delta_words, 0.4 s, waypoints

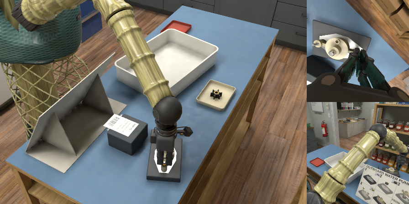R 42 901 717, -1 100 0, -10 0 -100, 3. Base. Camera 989, 0 67 75, 100 0 0

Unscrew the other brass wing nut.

R left 1 tipaway 1 ccw 49 tipright 1 close 3 B500500500
